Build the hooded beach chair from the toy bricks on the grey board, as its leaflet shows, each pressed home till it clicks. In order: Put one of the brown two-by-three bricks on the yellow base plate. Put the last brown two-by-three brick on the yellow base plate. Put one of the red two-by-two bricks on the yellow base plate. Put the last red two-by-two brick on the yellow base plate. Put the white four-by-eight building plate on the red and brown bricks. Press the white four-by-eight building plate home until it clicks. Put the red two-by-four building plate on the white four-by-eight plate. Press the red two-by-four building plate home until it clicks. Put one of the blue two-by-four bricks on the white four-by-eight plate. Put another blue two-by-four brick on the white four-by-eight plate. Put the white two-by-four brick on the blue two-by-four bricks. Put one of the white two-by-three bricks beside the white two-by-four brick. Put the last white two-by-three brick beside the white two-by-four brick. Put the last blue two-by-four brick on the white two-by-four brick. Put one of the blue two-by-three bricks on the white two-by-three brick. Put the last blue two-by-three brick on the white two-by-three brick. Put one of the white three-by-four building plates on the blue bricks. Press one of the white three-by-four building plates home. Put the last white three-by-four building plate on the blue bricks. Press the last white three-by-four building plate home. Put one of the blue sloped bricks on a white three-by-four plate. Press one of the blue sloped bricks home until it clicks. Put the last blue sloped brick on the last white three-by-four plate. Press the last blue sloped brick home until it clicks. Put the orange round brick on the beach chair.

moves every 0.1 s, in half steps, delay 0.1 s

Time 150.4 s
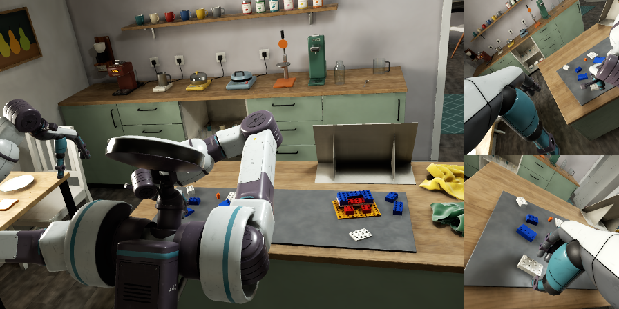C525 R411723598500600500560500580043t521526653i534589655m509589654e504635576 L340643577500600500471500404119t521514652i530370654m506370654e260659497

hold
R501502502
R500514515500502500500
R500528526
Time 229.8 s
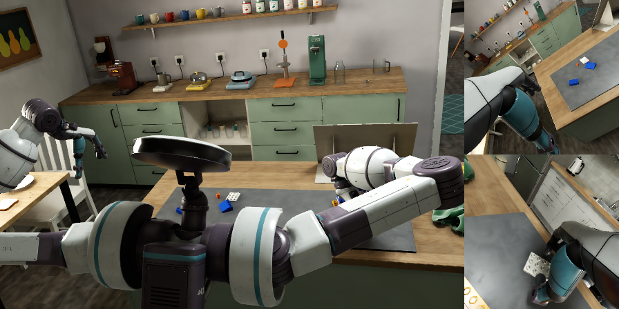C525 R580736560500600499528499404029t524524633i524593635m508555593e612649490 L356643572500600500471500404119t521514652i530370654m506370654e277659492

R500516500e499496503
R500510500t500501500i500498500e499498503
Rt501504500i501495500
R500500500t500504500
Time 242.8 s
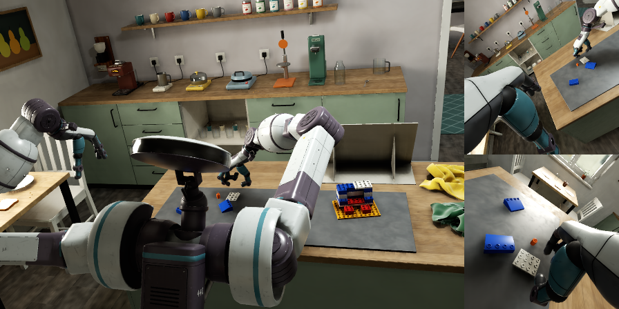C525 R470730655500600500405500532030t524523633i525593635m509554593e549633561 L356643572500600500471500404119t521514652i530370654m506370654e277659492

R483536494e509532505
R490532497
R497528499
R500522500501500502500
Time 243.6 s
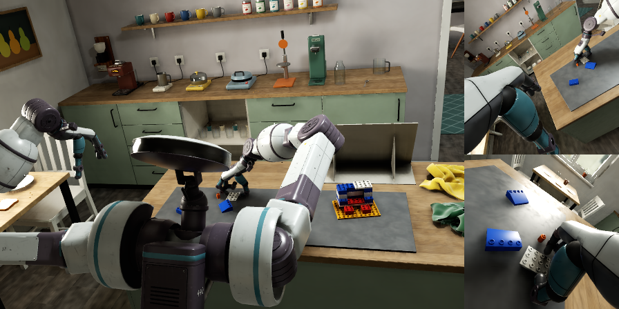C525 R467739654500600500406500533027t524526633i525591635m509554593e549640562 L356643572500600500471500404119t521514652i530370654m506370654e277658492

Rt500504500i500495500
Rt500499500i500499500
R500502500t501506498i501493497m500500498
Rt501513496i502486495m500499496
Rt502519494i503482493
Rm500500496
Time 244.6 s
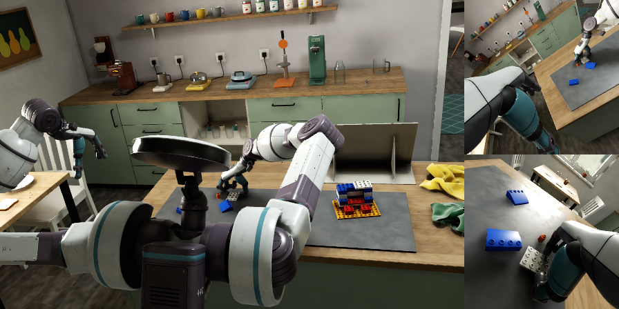C525 R467739654500600500405500533024t524527634i525588635m509554585e550639562 L356643572500600500471500404119t521514652i530370654m506370654e277658492

R507452497500496500500t501517494i503484494m500500496
R517440493500490500500m500500497
R541434483500482500500m500501497
R565434474497470499500t501516495
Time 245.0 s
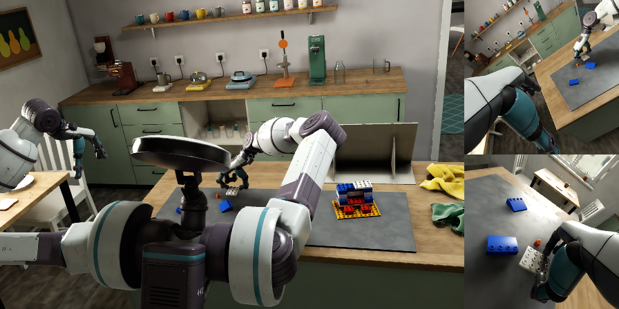C525 R470728653500600501404500528024t524527634i526588635m509554580e554634559 L356643572500600500471500404119t521514652i530370654m506370654e277658492

R587446464497460499500m500502499
R604464458497454499500i502485494
R611476455497448499500
R611480455496444500500
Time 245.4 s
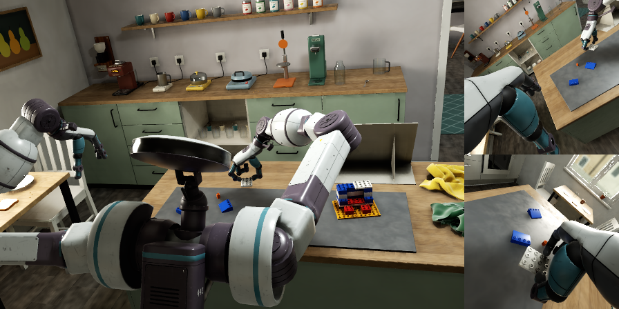C525 R487718646500600501400500502025t524527634i526588635m509556579e563636553 L356643571500600500471500404119t521514652i530370654m506370654e277658491

R608482454495444498500e524512486
R607484456497444497500e517504489
R606482457497442497500e513502490
R603482456497442497500e510500494
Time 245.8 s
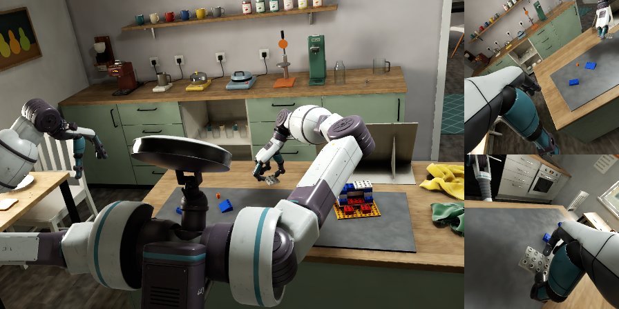C525 R513713635500600501410500456025t524527634i525588635m509556579e572639548 L356643572500600500471500404119t521514652i530370654m506370654e277659492

R603484456496442495500
R605486455496442495500
R607482456496442495500
R609482455496442495500
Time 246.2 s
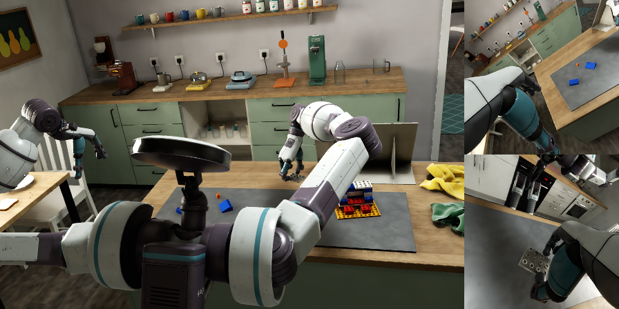C525 R533709627500600500433500426025t524527634i525588635m509556579e575638545 L356643572500600500471500404119t521514652i530370654m506370654e277659492

R610482453498444494500e523480471
R610484453498448494500
R603490456498454494500
R594504460498462496500
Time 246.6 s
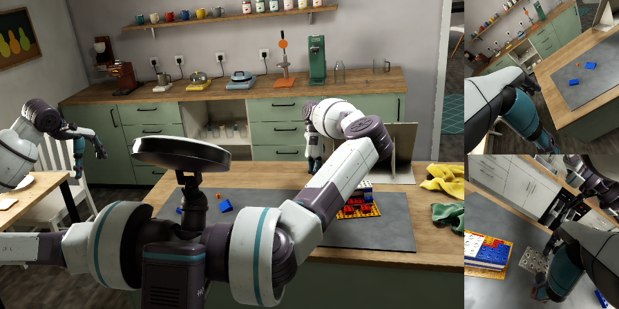C525 R560705616501600500473501404025t524527634i525588635m509556579e583635535 L356643571500600500471500404119t521514652i530370654m506370654e277659492

R572522471497470497500
R550538480498478496500
R526540489498486496500e507506495
R509530496498492496500
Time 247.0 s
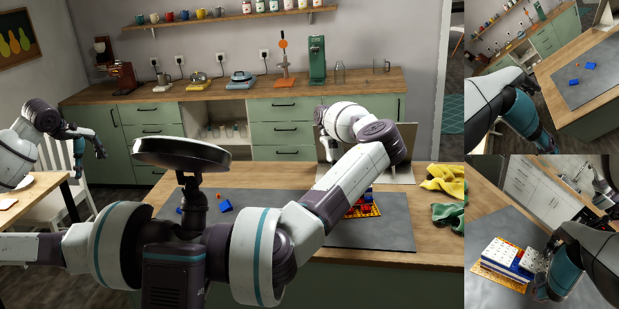C525 R573709610501600500491500400025t524527634i525588635m509556579e588637531 L356643571500600500472500404119t521514652i530370654m506370654e277659492

R501514502t501515495i502486495
R500506500
hold
hold
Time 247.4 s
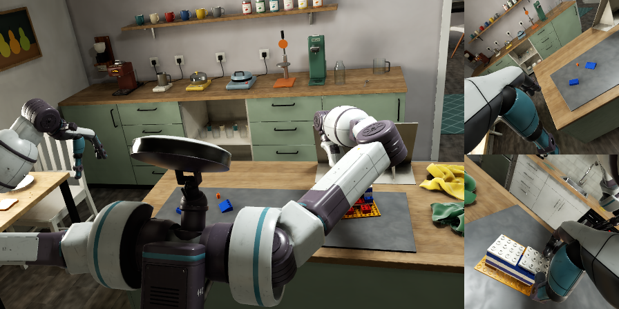C525 R574713610503600500495500400025t524527634i525588635m509556579e588638531 L356643572500600500471500404119t521514652i530370654m506370654e277659492

R502504499501500502500
R502506499502500504500
R501506497500500504500
R501506497
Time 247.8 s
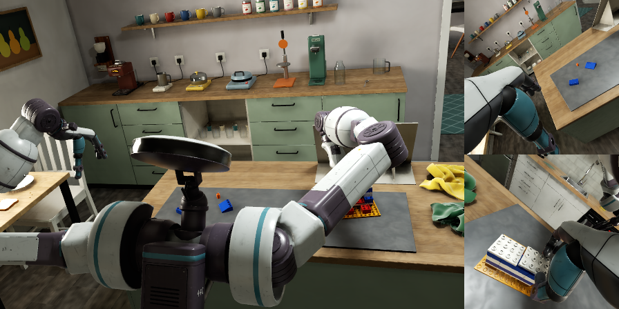C525 R575714609501600500495500400025t524527634i525588635m509556579e588639531 L356643572500600500471500404119t521514652i530370654m506370654e277659492

R502508499
R503508501
R500510500
R500510500
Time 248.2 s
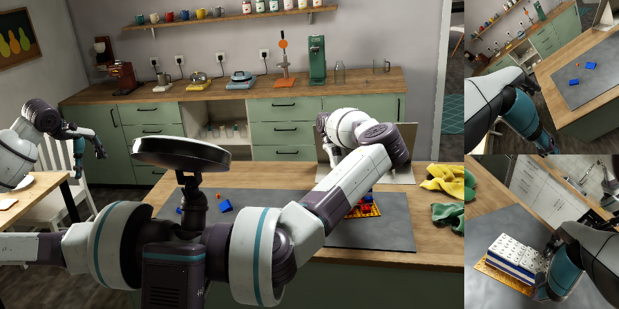C525 R575715609501600500495500400025t524527634i525588635m509556579e589640531 L356643572500600500471500404119t521514652i530370654m506370654e277659492

hold
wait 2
R501500502
hold
R500502500
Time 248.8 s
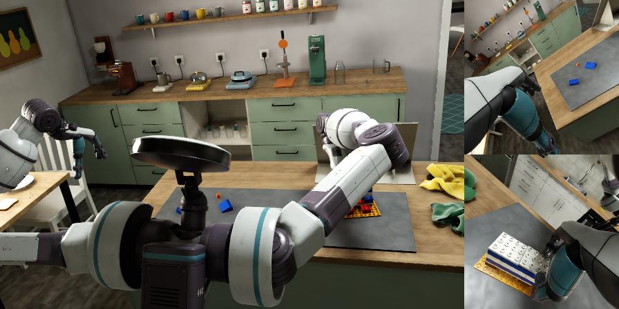C525 R575716609501600500495500400025t525527634i525588635m509556579e589640531 L356643571500600500471500404119t521514652i530370654m506370654e277659492

hold
R500500500
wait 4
Rt501507498i501493498
Rt500499500i500499500
Ri500501500
Rt500499500
Rt500498500i500502500
Rt500497500i499504500m500499503
Rt499496503i498505503m500499507
Rm500500507
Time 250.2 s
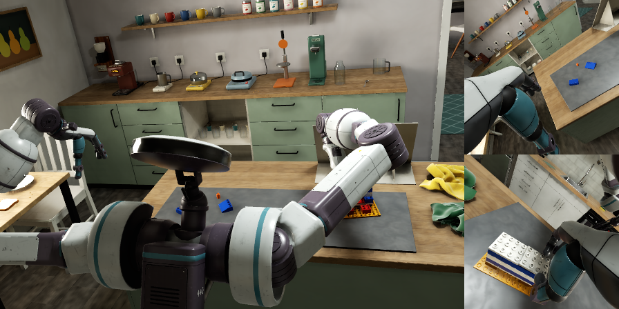C525 R575716609501600500495500400029t524524634i525591636m509555581e589640531 L356643572500600500471500404119t521514652i530370654m506370654e277659492

Rt499499502m500500508
Rm500499506
Rm500499505
R499498498
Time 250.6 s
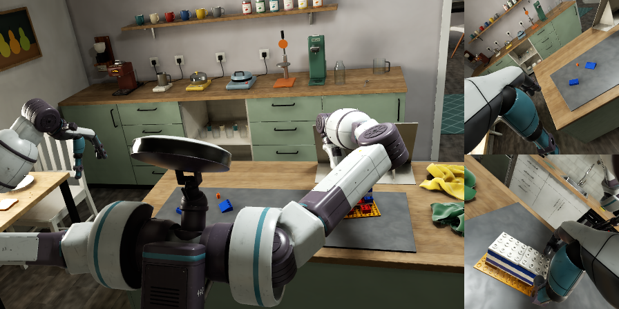C525 R575716609501600500495500400032t523522637i524594638m509555590e589640531 L356643572500600500471500404119t521514652i530370654m506370654e277659492

R499492498m500500502
R500482500
R502478504
R504480509t500500499
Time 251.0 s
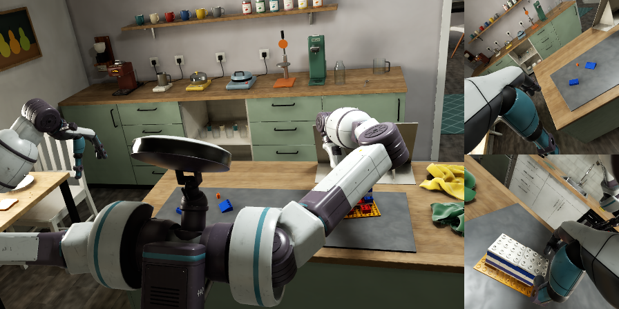C525 R575713609501600500495500400032t523522637i524594638m509554593e588638531 L356643572500600500471500404119t521514652i530370654m506370654e277659492

R508488519i500499500
R515496531t500503499i500497499m500500498
R516502534t501501497i501499497m500501500e475502530
R514504533t500502500i500499500m500500499e472494527
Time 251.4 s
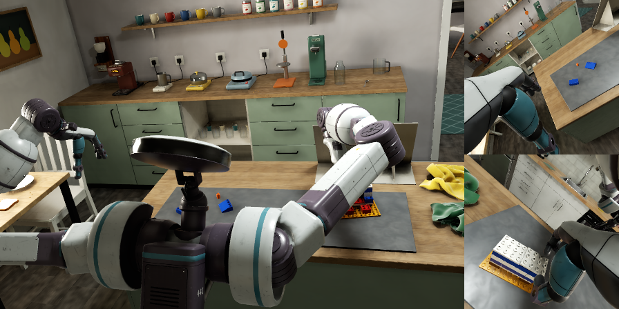C525 R577711614500600500495500400030t524524635i524593638m509554592e585639535 L356643571500600500472500404119t521514652i530370654m506370654e277659492

R510504524t500504499i500496499m500500497e479496522
R505508513t500500499i500500498m500500501
R502512506i500501498m500500502
R501512502
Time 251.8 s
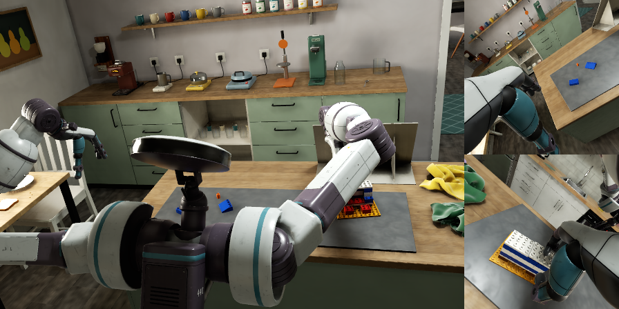C525 R579712619500600500495500400027t524526634i525591635m509555592e581639539 L356643572500600500471500404119t521514652i530370654m506370654e277659492

R500512500
R500514500t500499500
R500516500
R500520500
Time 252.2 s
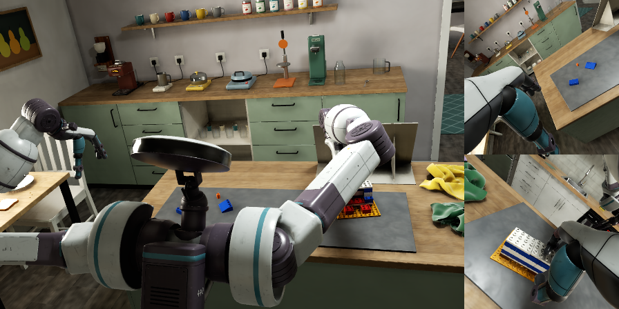C525 R579714619501600500495500400029t524524633i525592634m509555593e582640539 L356643571500600500471500404119t521514652i530370654m506370654e277659492

R501526502
R501530502i499502502
R503534503503500501500i499503503
R503540503i499503504
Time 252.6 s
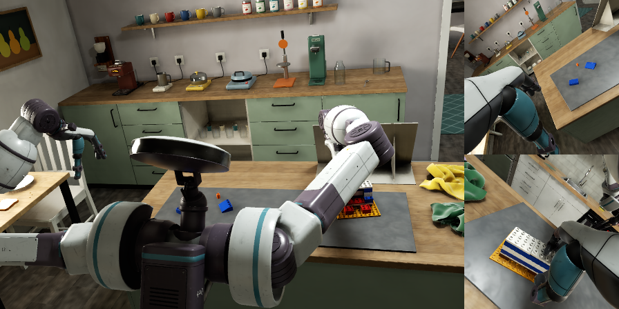C525 R579716618501600499495499400028t524524633i525590632m509555593e581641540 L356643571500600500471500404119t521514652i530370654m506370654e277659492

R503536503i499504505
Ri498504506
Ri498505507
Ri498506508
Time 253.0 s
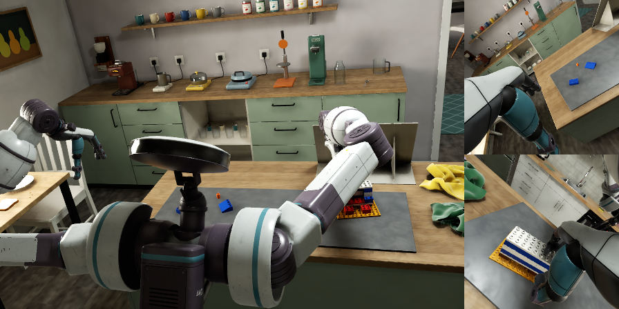C525 R579716618500600498495498400028t524524633i525590631m509555593e581642540 L356643571500600500471500404119t521514652i530370654m506370654e277659492

Ri498507508
R502530504i498507508
R502520504i498508508
R502510504i498509507
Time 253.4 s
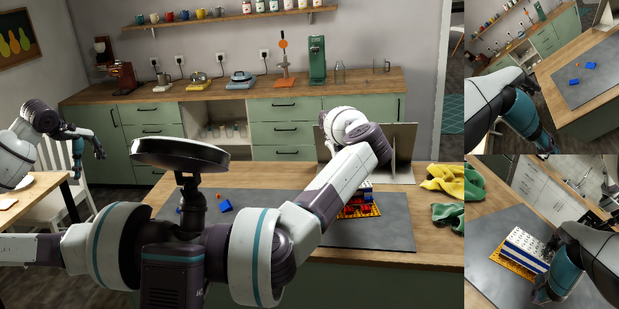C525 R579715618500600497495497400028t524524633i525590634m509555593e581642540 L356643571500600500471500404119t521514652i530370654m506370654e277659492

R501500502i498509506
R500492500
R499484498i499508502
R501476497i499504499e501478491
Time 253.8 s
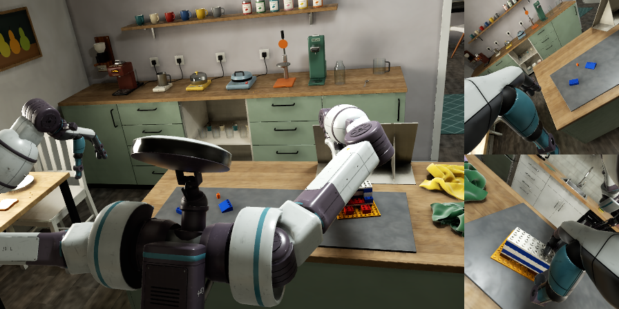C525 R579714619500600499495499400031t524524633i523595640m509555593e581641540 L356643572500600500472500404119t521514652i530370654m506370654e277659492

R499470498i501497496e494470496
R489460500500494500500i501494495e487462499
R475454502500486500500t500499501i501496498e480452499
R446454505500476500500t500498503i500500502e474450504
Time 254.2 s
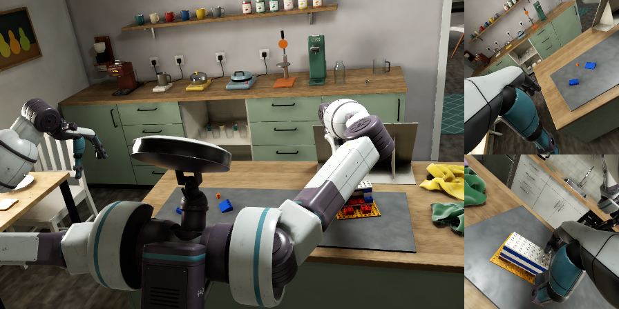C525 R578708619500600500497500400031t524524633i524595637m509555593e580635538 L356643571500600500471500404119t521514652i530370654m506370654e277659492

R416470506500468500500t499498503e471462509
R395488508500462500500t499498503e468472517
R385506508500456500500e462478524
R378514509500450500500
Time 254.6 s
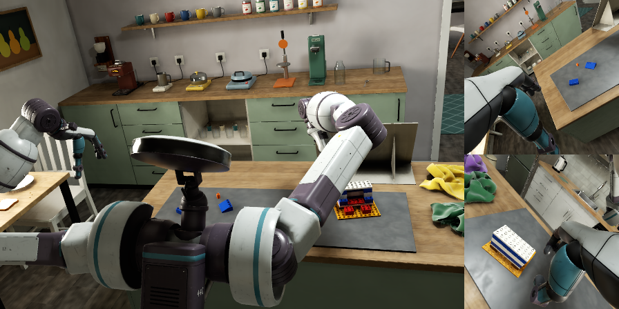C525 R559701620500600500524500403033t523521637i524595639m509555593e572625542 L356643571500600500472500404119t521514652i530370654m506370654e277659492

R376516509500446500500
R378516509500444500500
R380518508500444500500e448486532
R383518509500444500500e444484532
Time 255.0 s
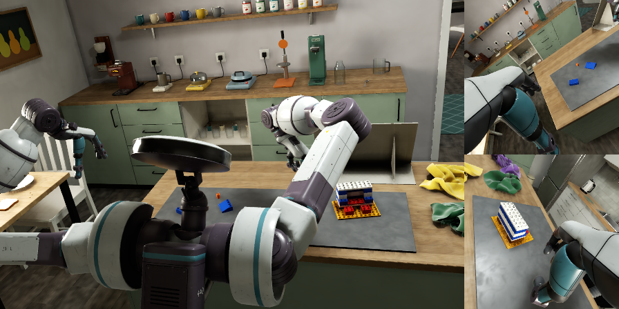C525 R535704622500600500557500417034t523521637i524595639m509555593e564623547 L356643572500600500472500404119t521514652i530370654m506370654e277659492

R383516509500444500500e445488529
R384518506501444502500e445492529
R382516507501442502500
R380516508501444502500
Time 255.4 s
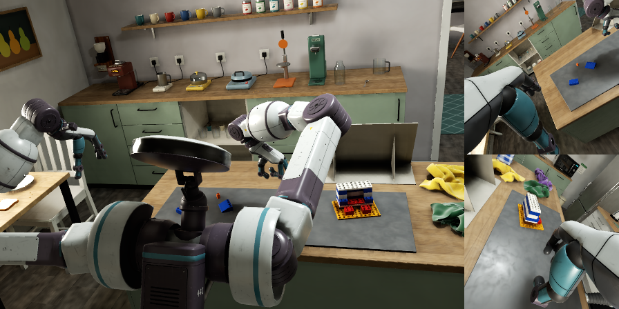C525 R506708624500600500589500454034t523521637i524595639m509555593e548620555 L356643572500600500471500404119t521514652i530370654m506370654e277659492

R380518508500446500500
R380518508502446499500e433498527
R378518509503448501500e432494524
R385522508501454502500
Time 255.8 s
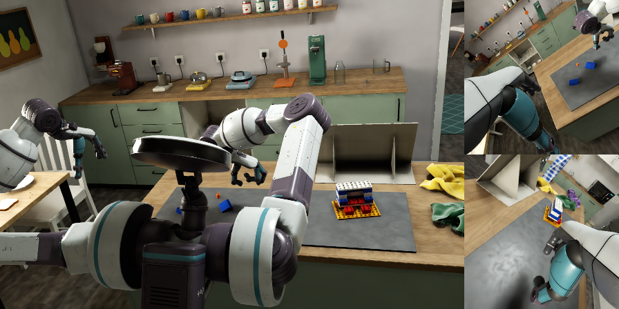C525 R480713625501600499600499494034t523521637i524595639m509555593e533620562 L356643572500600500471500404119t521514652i530370654m506370654e277659492

R397528507501462502500
R421538507501470502500
R444544506501478502500
R467542503503484503500
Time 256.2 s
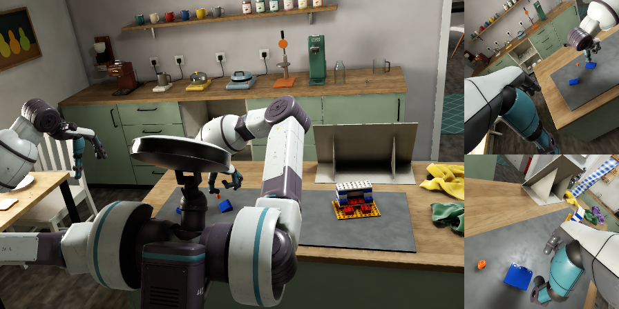C525 R460719626501600499598499521034t523521637i524595639m509555593e522624567 L356643572500600500471500404119t521514652i530370654m506370654e277658492

R486534502503492501500
R498522501501496502500
hold
R503502501
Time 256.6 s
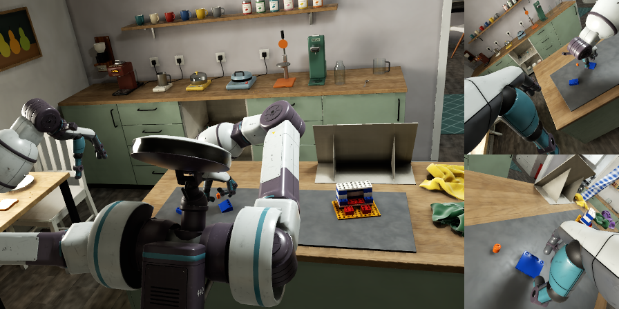C525 R456726627500600500596500527034t523521637i524595639m509555593e521627568 L356643572500600500471500404119t521514652i530370654m506370654e277659492

hold
hold
R505510507500502500500
R511528517
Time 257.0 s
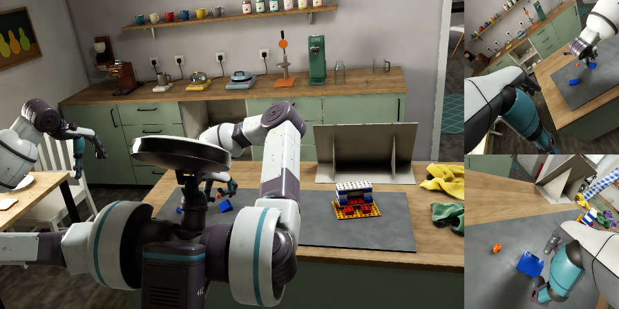C525 R457726627500600500596500527034t523521637i524595639m509555593e521627568 L356643572500600500471500404119t521514652i530370654m506370654e277659492

R514540518500502500500
R509538511
R502530506
R501526502e490512506
